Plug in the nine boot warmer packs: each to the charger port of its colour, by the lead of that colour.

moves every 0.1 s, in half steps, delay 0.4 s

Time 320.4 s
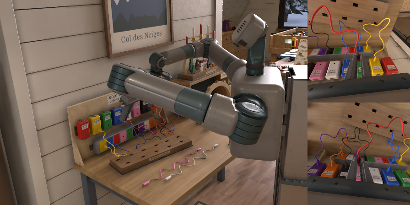C519 R483650653481597518431500427011e567580686 L448655613461587532437500422012e465577512

L488602557
L497586552
L502564541
L502548529
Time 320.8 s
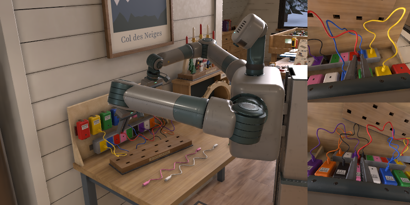C519 R481651653481596518433500426011e566581686 L443675620463587533433500426012e465593518

L500528516
hold
hold
L499504504
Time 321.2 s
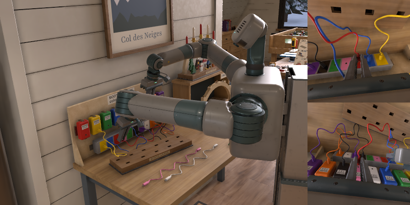C519 R481651653481596518433500426011e566580686 L442688627463587533433500426012e468602526

hold
hold
hold
hold
R499506506 L499504506
